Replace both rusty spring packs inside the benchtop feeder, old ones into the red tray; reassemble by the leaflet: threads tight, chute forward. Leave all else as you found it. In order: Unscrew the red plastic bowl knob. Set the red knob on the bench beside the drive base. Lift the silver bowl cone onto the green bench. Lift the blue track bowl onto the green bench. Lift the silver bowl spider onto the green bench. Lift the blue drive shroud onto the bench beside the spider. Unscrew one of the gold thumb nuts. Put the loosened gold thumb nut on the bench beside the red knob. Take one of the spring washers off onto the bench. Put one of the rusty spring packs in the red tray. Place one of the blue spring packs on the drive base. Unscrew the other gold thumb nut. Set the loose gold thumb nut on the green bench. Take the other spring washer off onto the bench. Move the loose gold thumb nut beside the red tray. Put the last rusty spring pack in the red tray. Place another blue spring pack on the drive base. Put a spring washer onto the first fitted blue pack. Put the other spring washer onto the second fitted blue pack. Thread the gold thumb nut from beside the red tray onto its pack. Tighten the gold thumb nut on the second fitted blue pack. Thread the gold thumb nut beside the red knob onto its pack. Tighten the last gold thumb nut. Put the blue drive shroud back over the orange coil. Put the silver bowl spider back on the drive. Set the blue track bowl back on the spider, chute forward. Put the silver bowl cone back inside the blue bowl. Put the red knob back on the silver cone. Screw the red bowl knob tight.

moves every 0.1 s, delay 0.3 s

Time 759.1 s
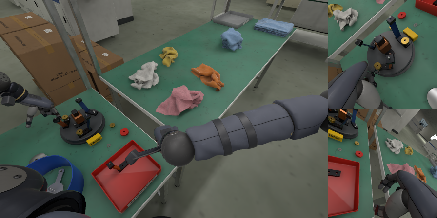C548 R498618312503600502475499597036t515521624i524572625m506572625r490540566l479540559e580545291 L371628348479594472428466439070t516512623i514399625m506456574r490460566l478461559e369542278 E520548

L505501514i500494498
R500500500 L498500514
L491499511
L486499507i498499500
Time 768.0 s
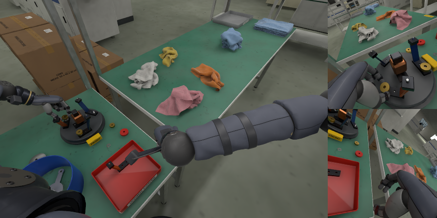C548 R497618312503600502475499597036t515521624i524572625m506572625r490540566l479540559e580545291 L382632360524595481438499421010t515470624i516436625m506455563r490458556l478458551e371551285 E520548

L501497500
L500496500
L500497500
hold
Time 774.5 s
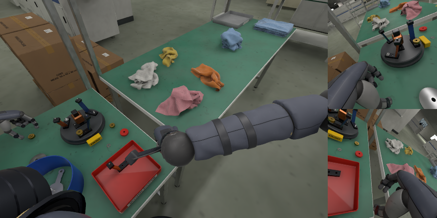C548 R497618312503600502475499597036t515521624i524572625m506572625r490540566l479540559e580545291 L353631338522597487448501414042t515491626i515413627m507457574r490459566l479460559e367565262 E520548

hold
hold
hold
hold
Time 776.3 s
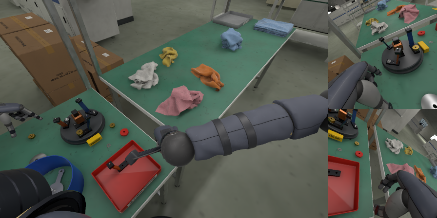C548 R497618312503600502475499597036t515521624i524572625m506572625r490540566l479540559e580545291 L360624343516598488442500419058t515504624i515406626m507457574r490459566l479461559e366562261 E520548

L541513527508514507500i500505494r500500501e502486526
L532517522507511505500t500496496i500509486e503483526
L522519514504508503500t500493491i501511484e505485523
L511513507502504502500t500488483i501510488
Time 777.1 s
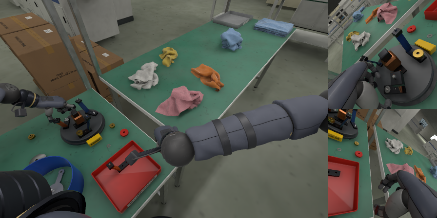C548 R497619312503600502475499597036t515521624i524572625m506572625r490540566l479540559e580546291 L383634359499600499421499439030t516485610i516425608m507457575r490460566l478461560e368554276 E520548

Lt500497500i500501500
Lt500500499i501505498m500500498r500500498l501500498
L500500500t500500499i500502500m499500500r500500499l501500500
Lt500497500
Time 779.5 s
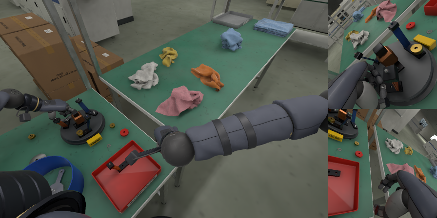C548 R497618312503600502475499597036t515521624i524572625m506572625r490540566l479540559e580546291 L383639360500600500421501439005t517468607i518439608m506456575r490460567l479461560e370553280 E520548

L500501499t501494498i501503498m500500497r500500497l501500497
hold
Lm500500497r500500497
Lt500497498m500500497r500500497l500500497
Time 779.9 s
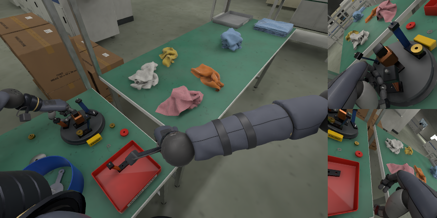C548 R497618312503600502475499597036t515521624i524572625m506572625r490540566l479540559e580546291 L383639360500600500421501439006t517469606i518441608m506456574r490460566l479461560e369553280 E520548

Lm500500497r500500497
Lm500500497r500500497
Lm500500497r500500497l501499498
hold
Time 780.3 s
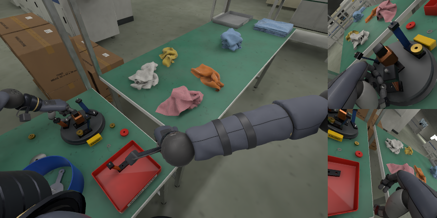C548 R497618312503600502475499597036t515521624i524572625m506572625r490540566l479540559e580546291 L383639360500600501421501439005t518468607i519441608m506456570r490460562l479461556e369553280 E520548

Lm500500497r500499498l500499498
hold
L501499500
L501495500m500499499r499499499l500499499
L501491500
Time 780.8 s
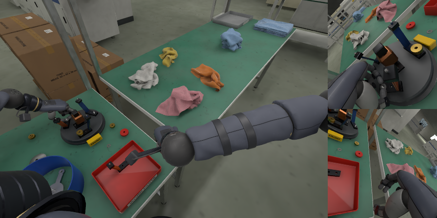C548 R497618312503600502475499597036t515521624i524572625m506572625r490540566l479540559e580546291 L383639360500600501421501439005t518468606i519441608m506456565r490459558l479460553e369553280 E520548

L501489499
L501490499
L501490500e498497497
L500493500
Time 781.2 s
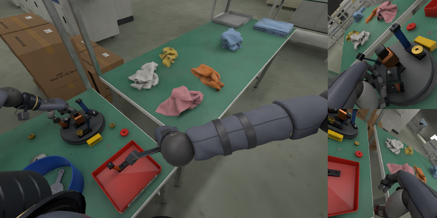C548 R497618312503600502475499597036t515521624i524572625m506572625r490540566l479540559e580546291 L383636360500600500421501439005t518468607i519441608m506455564r490459557l478459552e369553277 E520548

hold
hold
hold
L492495501500497500500
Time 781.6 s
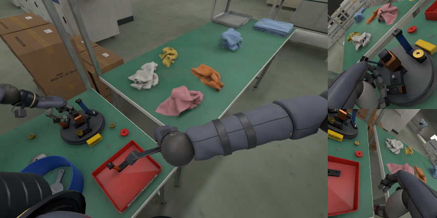C548 R497618312503600502475499597036t515521624i524572625m506572625r490540566l479540559e580546291 L383633360500600500421501439005t518468607i519441608m506455564r490459557l478459552e368553276 E520548

L483492503500492500500
L474497505500488500500
L468504507500486500500
L464509508500484500500e502494510
L466511507500484500500e503494513
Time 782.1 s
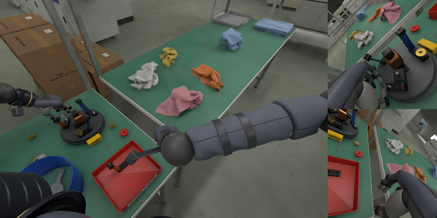C548 R497618312503600502475499597036t515521624i524572625m506572625r490540566l479540559e580546291 L378631361500600501426501433005t518468607i519441608m506455564r490459557l478459552e368553275 E520548

L475510505500488501500e503497512
L485507503500493501500
L491505502500496500500
L492505501500496500500
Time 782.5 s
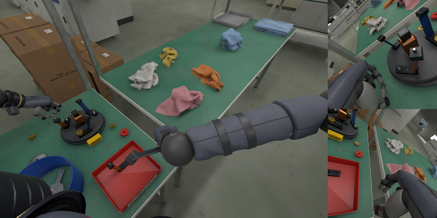C548 R497618312503600502475499597036t515521624i524572625m506572625r490540566l479540559e580546291 L363635364501600500443501418005t518468606i519441608m506455564r490459557l478459552e370551280 E520548

L491505501500496501500
L490504502501496501500
L491503502501496501500
L492504501500496500500
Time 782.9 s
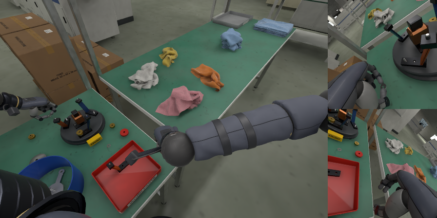C548 R497618312503600502475499597036t515521624i524572625m506572625r490540566l479540559e580546291 L359638365501600500449500414005t518468606i519441608m506455564r490459557l478459552e371551283 E520548

L494504502500497500500
L496504503500498500500e503502505
L496505501500498500500e502504503
L495506499500498500500e502507502
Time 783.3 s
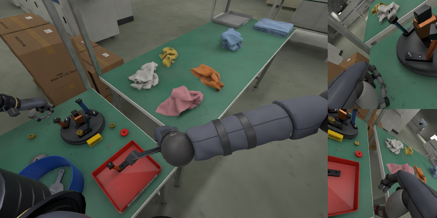C548 R497618312503600502475499597036t515521624i524572625m506572625r490540566l479540559e580546291 L355640365500600501454501411005t518468606i519441608m506455564r490459557l478459552e372551285 E520548

L494505499500497500500e501507501
L494507500
L495506500500498500500
L496504501500498500500
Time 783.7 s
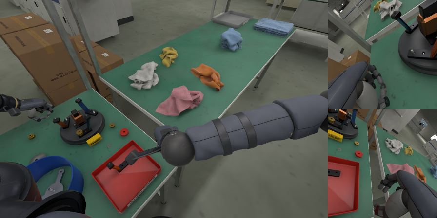C548 R497618312503600502475499597036t515521624i524572625m506572625r490540566l479540559e580546291 L354641366500600500456500410005t518468606i519441608m506455564r490459557l478459552e372553286 E520548

L496504500500498500500
L496504500500498500500
L496504500500498500500
L497506501501498500500
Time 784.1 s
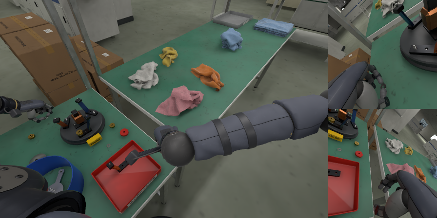C548 R497618312503600502475499597036t515521624i524572625m506572625r490540566l479540559e580545291 L352643366500600500459500409005t518468606i519441608m506455564r490459557l478459552e373556287 E520548

L498513501
L499517500
L500515500
L500510500t500499499i500503498
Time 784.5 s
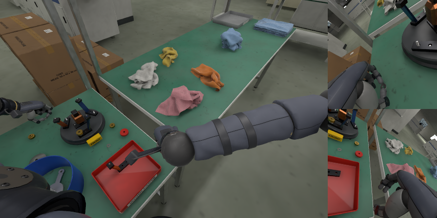C548 R497618312503600502475499597036t515521624i524572625m506572625r490540566l479540559e580545291 L350646366500600501462501408005t518468606i519441608m506455564r490459557l478459552e374559288 E520548

Lt500499500i500501500e501507499
L500499500t500501500i500499500
Lt500503500i500497500
L500496500t500505500i500495500
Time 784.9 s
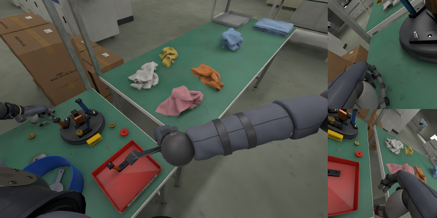C548 R497618312503600502475499597036t515521624i524572625m506572625r490540566l479540559e580545291 L350651367500600501461501408005t518468606i518440608m506455564r490459557l478459552e375564288 E520548

L500489500t499507501i499491500m500501504r500500502l500501502
L500480500t499504500i499493500m500500506r500500504l500500503
L500473499m500500506r500501503l500501504
L500475499m500500506r501502504l500501502
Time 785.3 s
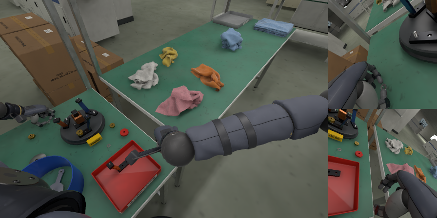C548 R497618312503600502475499597036t515521624i524572625m506572625r490540566l479540559e580545291 L350650366500600501461501408011t518471607i518437608m506455564r490459557l478459552e374562287 E520548

L500486500r501502503l500500502
Lr500501503l500500502
Lm500500501r500499503l501501504
hold
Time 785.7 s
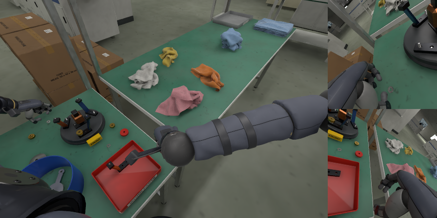C548 R497618312503600502475499597036t515521624i524572625m506572625r490540566l479540559e580545291 L349641367500600501462501408016t517474607i517431608m506456572r490460562l478460556e372555285 E520548

Lt500501501i499500501l501500501
L501499499t501505508i498493509l501500500
Lt501518516i497480516
Lt500530516i499472514
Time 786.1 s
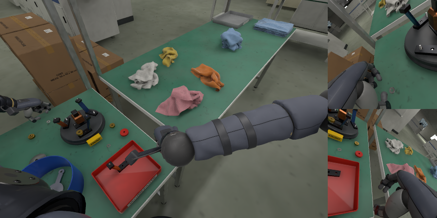C548 R497618312503600502475499597036t515521624i524572625m506572625r490540566l479540559e580545291 L350640367500600501462501408016t517474607i517431608m506456574r490460565l479461560e372555285 E520548

Lt499531509i500473506
Lt498520501i501483500
Lt498509498
hold
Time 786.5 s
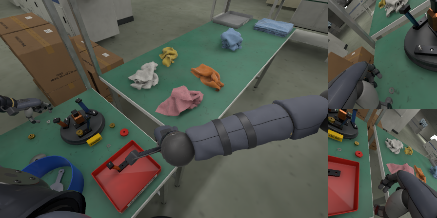C548 R497618312503600502475499597036t515521624i524572625m506572625r490540566l479540559e580545291 L350640366500600501461501408052t518498624i514406625m506456574r491460566l479461559e372555285 E520548

hold
hold
hold
hold
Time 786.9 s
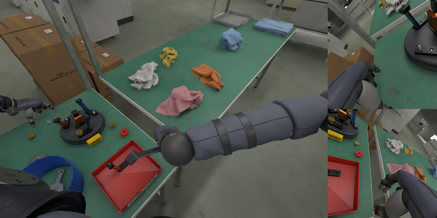C548 R497618312503600502475499597036t515521624i524572625m506572625r490540566l479540559e580545291 L350640366500600501461501408072t515512623i515394624m506456574r491460566l479461559e372555285 E520548

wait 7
L499485498499495500500t500498501i500502501
L499471495499489500500t500492502i500508502
L497470490500481500500t500490503i500510503
L497480485500473500500t500495501i500502501e495462480
L496490483500469500500t500491500i500504499e497469482
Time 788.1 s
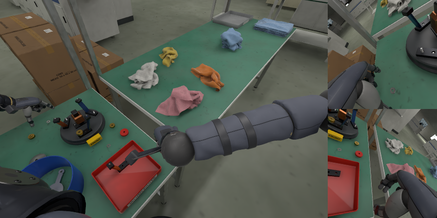C548 R497618311503600502475499597036t515521624i524572625m506572625r490540566l479540559e580545291 L349634365500600500469500405069t515510624i515397625m506456574r491460566l479461559e371547282 E520548

L495496485500469500500t500501499i500497499e502471492
L496501487499474500500t500497501i500504501m500500498r500500498l500500498e507473505
L498502490500478500500t500498499i500502499m500500501r499500500l499500500e511475514
L498502491500480500500t500491499i500509499l500500501
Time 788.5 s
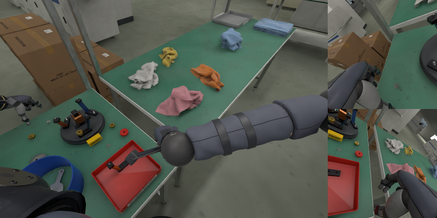C548 R497618312503600502475499597036t515521624i524572625m506572625r490540566l479540559e580545291 L347629359499600500511500401054t515500625i515405626m506456574r491460566l479461559e370532277 E520548

L498502491500481499500t500493499
L498504491500481499500t500491499i500509499r500500501
L498506490500480500500t500498500i500502500
L497507489500478500500t500495500i500506500m500500498r500500499l500500499
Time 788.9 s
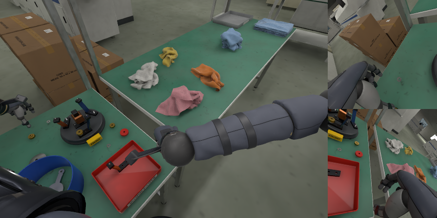C548 R497618312503600502475499597036t515521624i524572625m506572625r490540566l479540559e580545291 L346630355500600500540500408046t515494624i515411625m506456575r490460566l479461560e376521285 E520548

L496509486499473500500t500495500i500506500m500500499r501500500l500500499
L495511484499469500500t500489500i500512500r501500500l500501500
L496513484499469501500t500497500i500503500r500500501l501500500
L497515485499472501500i500501500m500500501
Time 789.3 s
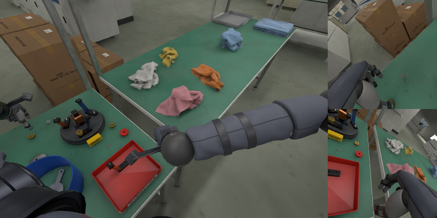C548 R497618312503600502475499597036t515521624i524572625m506572625r490540566l479540559e580545291 L345633350501600500569500427037t515489624i515418625m506456573r490460565l479461559e390517303 E520548

L497514488500476500500t500498500i500503500
L497510491500483500500i500504500
L498504495500492500500t500496500
Lt500497500i500503500
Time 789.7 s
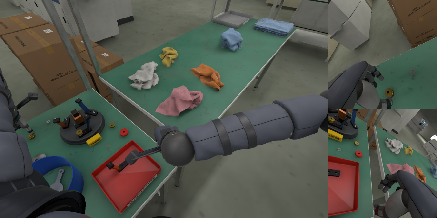C548 R497618311503600502475499597036t515521624i524572625m506572625r490540566l479540559e579545291 L343639344500600500592499461030t515485624i515423625m506456574r490460566l479461559e408525321 E520548

Lt500493499i500507499m500500497r500500497l500500498
Lt500499500i500501500m500501500r500500499l499500500
L500500500i500498500m500500501r500500501l500500501
Lm500500502r500500502
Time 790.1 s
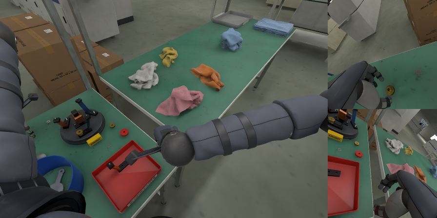C548 R497618312503600502475499597036t515521624i524572625m506572625r490540566l479540559e580545291 L343640343501600500595499468022t515480624i515429625m506456574r490460566l479461559e410528323 E520548

L499501499r500500501
hold
L500500500
hold
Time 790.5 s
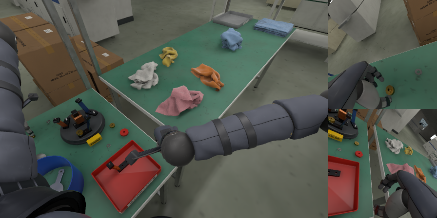C548 R497618312503600502475499597036t515521624i524572625m506572625r490540566l479540559e580545291 L343640343500600500595499468024t515480624i515427625m506456574r490460566l479461560e410528323 E520548

hold
L500501499500500499500
hold
hold
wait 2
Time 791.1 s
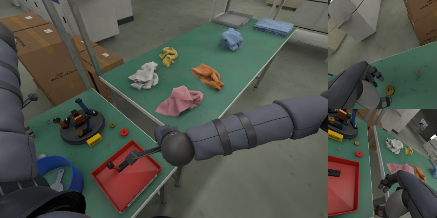C548 R497618312503600502475499597036t515521624i524572625m506572625r490540566l479540559e580545291 L343641343501600500595499468024t515480624i515427625m506456574r490460566l479461560e409528323 E520548

L501501500500507501500
L501503500500513501500
L500504500500516500500e488500493
L500504500500516500500e486501492
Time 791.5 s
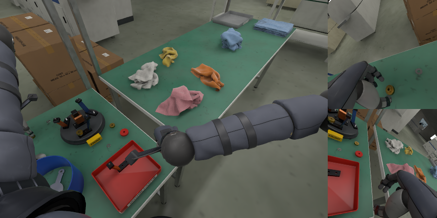C548 R497618312503600502475499597036t515521624i524572625m506572625r490540566l479540559e580545291 L343641343501600500593499464024t515480624i515427625m506456574r490460566l479461560e409528322 E520548

L501505500501514501500
L501507500501510501500
L500510499500505500500
L500510500
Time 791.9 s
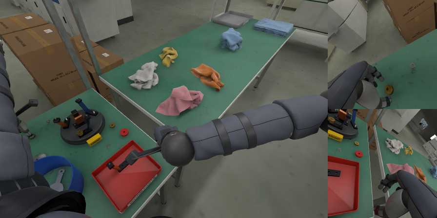C548 R497618312503600502475499597036t515521624i524572625m506572625r490540566l479540559e580545291 L343643343500600500583500444024t515480624i515427625m506456574r490460566l479461560e404528320 E520548

L500506500
L500502500
hold
Lt500495500i500503500
